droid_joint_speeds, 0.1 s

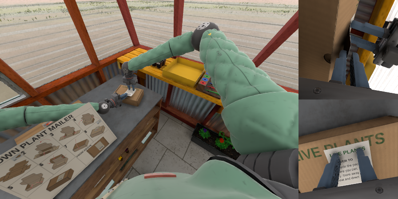R joints 99 19 -123 88 101 -61 94, 829 -9 886, 0 0 -100, -50 -87 0, 30. L joints 75 48 -110 113 127 26 39, 752 44 895, 64 -75 -18, 17 -9 98, 8. Torso joints 721. Base. Head -13 47. Camera 141 -15 1479, 66 -15 -74, -22 -98 0

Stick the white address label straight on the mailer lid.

[0.00, 0.00, 0.00, 0.00, 0.00, 0.00, 0.00, 0.73, 0.03, 0.14, -0.05, 0.11, -0.10, -0.01, 0.07, 0.92, 0.002, 0.000, 0.000, 0.00, 0.00, 0.00]
